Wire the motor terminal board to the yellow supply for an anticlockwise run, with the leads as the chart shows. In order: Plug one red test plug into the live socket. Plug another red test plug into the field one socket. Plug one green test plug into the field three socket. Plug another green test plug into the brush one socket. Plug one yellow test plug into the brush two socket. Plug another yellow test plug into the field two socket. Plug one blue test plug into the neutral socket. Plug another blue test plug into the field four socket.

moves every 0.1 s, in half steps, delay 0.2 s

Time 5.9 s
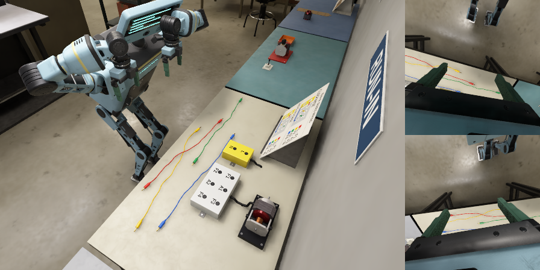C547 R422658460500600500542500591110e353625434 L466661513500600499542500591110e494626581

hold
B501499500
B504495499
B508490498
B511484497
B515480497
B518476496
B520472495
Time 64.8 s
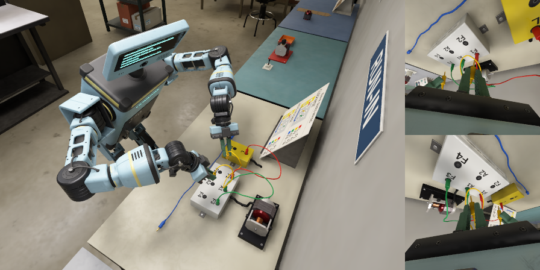C547 R512701384564574518470502595011e404664349 L526700405518575436597497525011e522647516

R498548513 L488546495e504522492
R499536504 L495534497e501510496
R500518500 L498518501
R500506500 L500506500
hold
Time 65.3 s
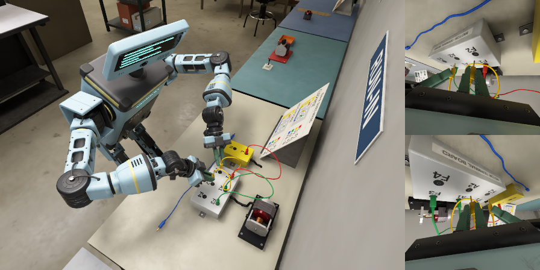C547 R512712387567571520472499596011e403670348 L523711404519571432596501528011e523652514

R500500500500502500500
hold
hold
hold
hold
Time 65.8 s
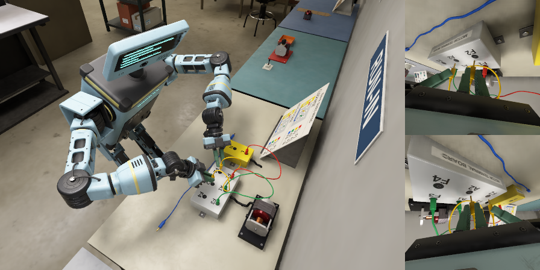C547 R512712387568571520473500596011e403669349 L523711404519571432596501528011e523652514

hold
R500502500
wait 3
R501504497 L500504500
R501508497 L498510501
R502510499 L498512501
R500512500 L500512500
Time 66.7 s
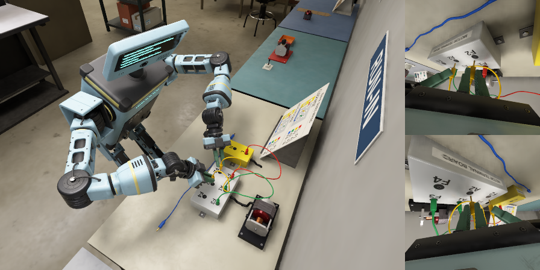C547 R512713387568571520473500596011e403670349 L523712404519571432596501528011e523652514

R500514500 L500514500
R499516498 L500516500
R499516498499500498500 L500516500498500501500
R500518500 L501518502497500499500
R499522498 L501522502
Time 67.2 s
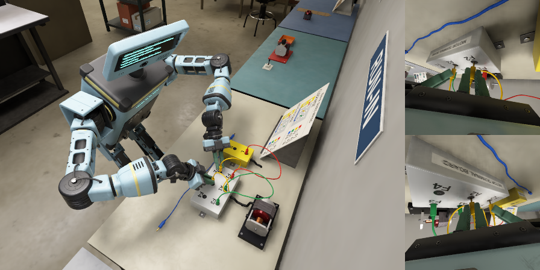C547 R512716387569570520473500596011e403672348 L523715404519570431596501528011e524655514

R499524498499500504500 L503524501504500501500
R499522498498500507500 L503522501505500503500
R499526498 L503526501507498502500
R499530498499500509500 L503530501
R497532497 L501532502508500504500
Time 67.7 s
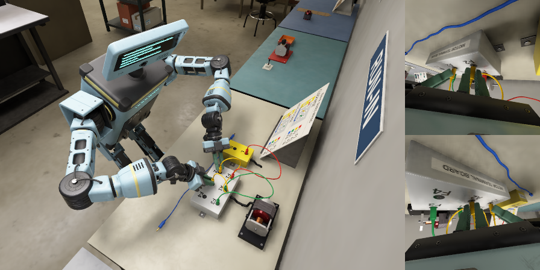C547 R512718387569570519473501596011e403673349 L523717404520570431596500528011e524657514

R497528497 L501528502508500504500
hold
R499514498499500504500 L501514502504500501500
R499502498503500501500 L501500502500500500500e499492504
R499500498502500499500 L500498500498500501500
